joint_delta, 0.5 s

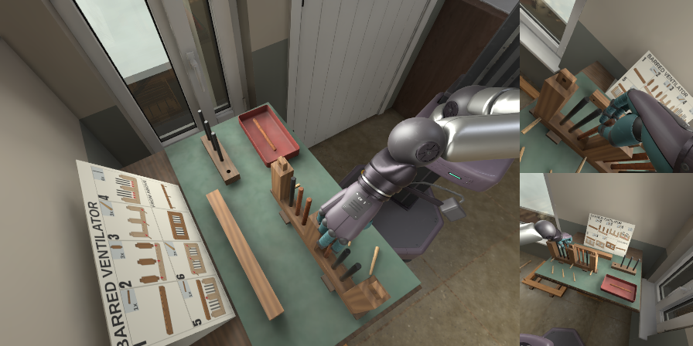R joints -52 50 -92 96 79 56 -48, 612 -25 185, 8 -2 -100, 99 -8 8, 2, tips 16 41 124, 21 56 123, 3 59 123, -10 40 66, -21 39 59. Torso joints 558. Base. Camera 812 0 707, -33 -42 -85, -72 69 -6

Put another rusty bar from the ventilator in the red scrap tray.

R498484479472468523528498t499509497i500497499m501495497r500500501l500500500 B500500500
